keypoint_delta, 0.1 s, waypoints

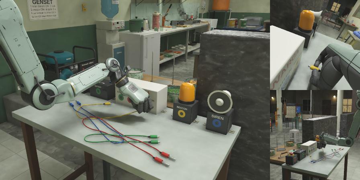R 38 488 1017, 19 96 22, 77 0 -64, 0, tips 22 42 128, 25 67 130, 8 54 76, -13 52 67. Base. Camera 524, 0 35 94, 100 0 0

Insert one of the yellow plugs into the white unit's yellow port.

R504500506500500500500500500t503512494i502488493m500501497r499501499 B500500500
